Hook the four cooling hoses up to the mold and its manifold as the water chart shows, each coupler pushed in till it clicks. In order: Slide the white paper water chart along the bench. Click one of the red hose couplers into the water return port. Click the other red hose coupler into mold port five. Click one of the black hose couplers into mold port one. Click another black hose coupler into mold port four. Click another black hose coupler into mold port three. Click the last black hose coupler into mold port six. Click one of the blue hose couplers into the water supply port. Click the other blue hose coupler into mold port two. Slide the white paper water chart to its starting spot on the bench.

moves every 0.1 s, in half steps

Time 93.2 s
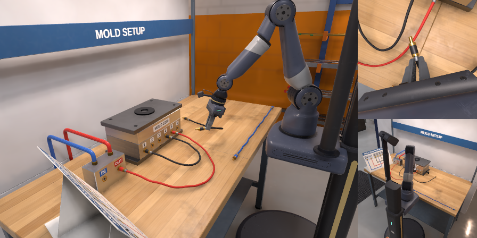C524 R528624507467594496488500599009e597501504

R453498478502534501500
R452500476499534502500
R447502475500534503500
R446506474500532503500
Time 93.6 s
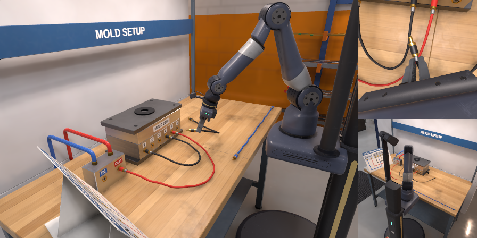C524 R516624500466594506516500599009e590504499

R443508474500532503500
R440512474500530503500
R437516474500528503500
R432522472500526503500
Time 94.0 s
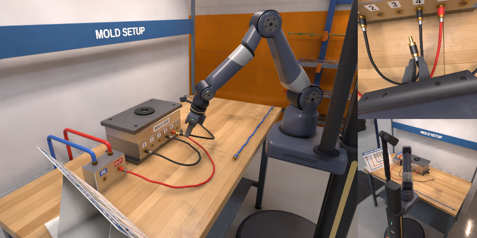C524 R503627494467593513537500593009e580511494

R430526473500524503500
R435526480500520503500
R444526488500516503500
R457524500500510503500
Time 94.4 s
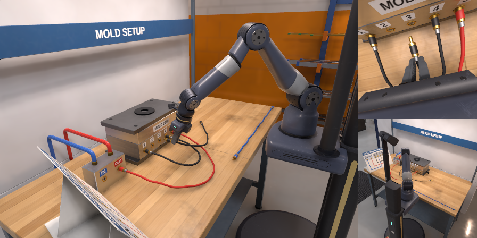C524 R488633490468593519551500586009e569522490

R471522506
R486512507
hold
R503498503
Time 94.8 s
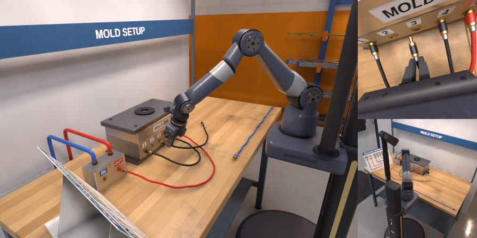C524 R484636491468593519553500585009e565526490

hold
R503498503
R504498511
R504500520500502497500
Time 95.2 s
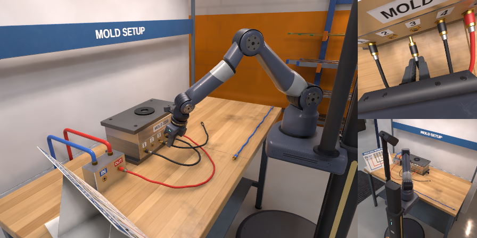C524 R484637491468593519553500585009e565525490

R506502521
R504502517
R501500511
R499498507
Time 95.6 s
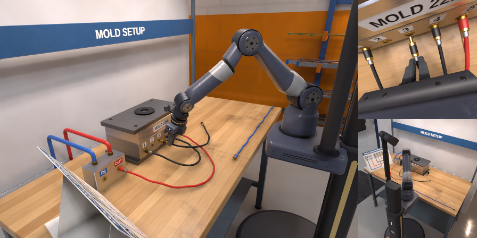C524 R484637495469593519553500585009e565526492

R495498506
R493498508
R493498508
R493496505
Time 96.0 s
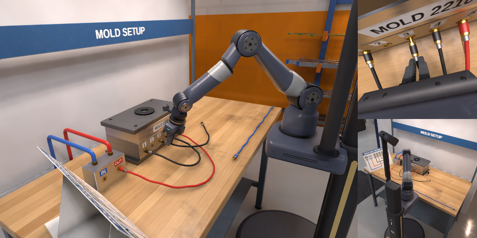C524 R483637496470593519553500585009e564527493

R496496505500500503500
hold
hold
hold
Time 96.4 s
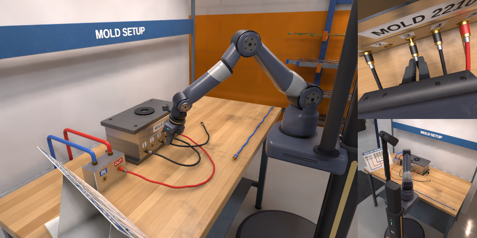C524 R482637497469593519553500585009e564527493

R493496508
R486494509
R482494514502500504500
R482494514503500505500
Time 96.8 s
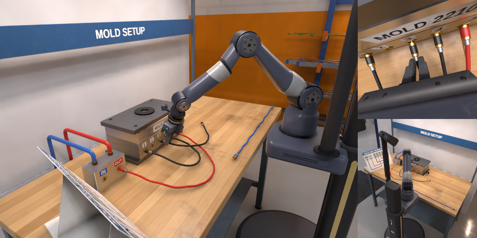C524 R481637497469593519552500585009e563527493

R480494514
R480496514503502505500
R481496513
hold
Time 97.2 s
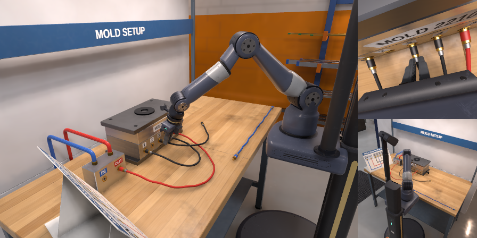C524 R480637498469593520553500585010e563528494

R493496505500500503500
R500498503499500502500
R506498500
R508500497500500500500
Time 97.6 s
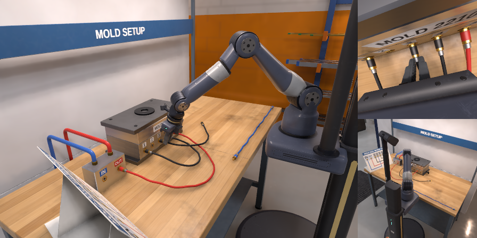C524 R480637498468593519553501585009e563528494

hold
hold
R506498500
R504500501500500497524
R503500503
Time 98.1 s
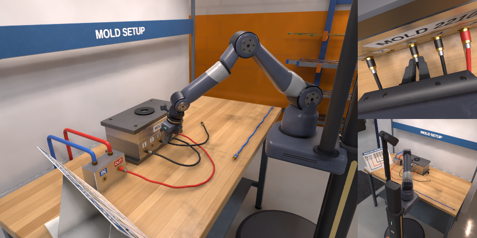C524 R480637498469593519553500585013e563528494

R502498501
hold
hold
hold
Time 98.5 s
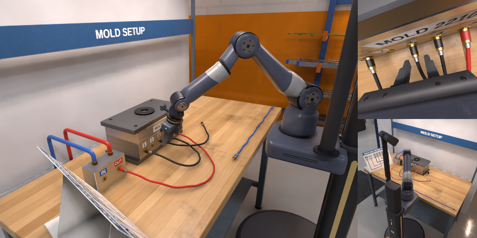C524 R480637498470593519553500585033e563528494

R503494500
R506480500499502502500
R513462501
R519448511495508503500
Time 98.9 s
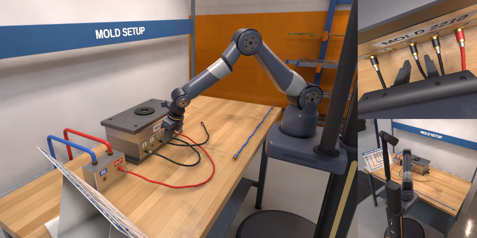C524 R481632498469593519554501584033e565525494

R526444528490514505500
R540464554490520505500
R551490572490524505500
R558508583492524503500
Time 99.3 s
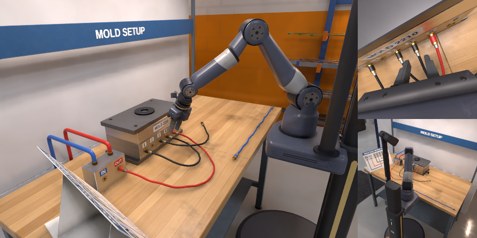C524 R490626511468593517566509574033e573517500

R559514584493524502500
R561514585496526502500
R561512585497526500500
R561508585498526499500
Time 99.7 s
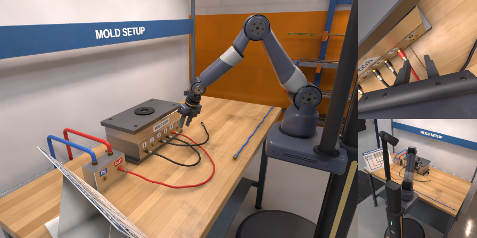C524 R503629529471594519579512560033e577513509

R561506585500528497500
R562506587503528497500
R564506588503528497500
R561506582504530495500
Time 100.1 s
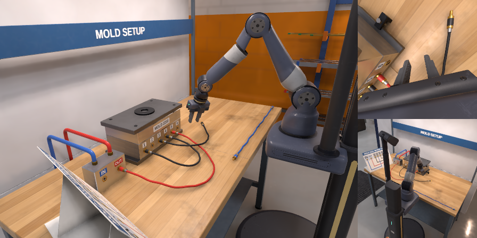C524 R516631548478594525590510542033e581511516

R556506576507528495500
R551506569508526494500
R547508562509524492500
R537512551509520492500
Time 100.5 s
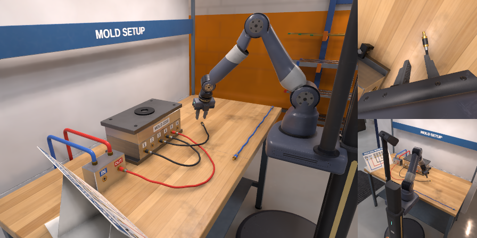C524 R526633562488593534597504525033e583512522

R531516540508516494500
R520518526507512495500
R512520513
R506514505501502498500
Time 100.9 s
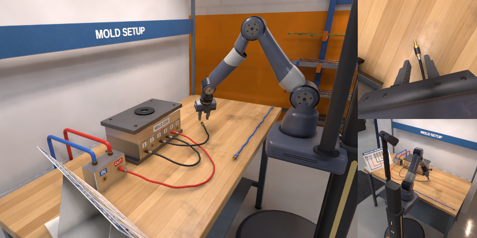C524 R530637568493592538598500518033e580515525

hold
hold
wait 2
R503514500500500500496
R503532500
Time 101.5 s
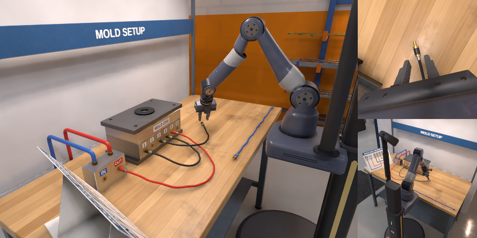C524 R530639568493592538598500518031e579516525

R503540500
R503536500
R503530500
R503520500
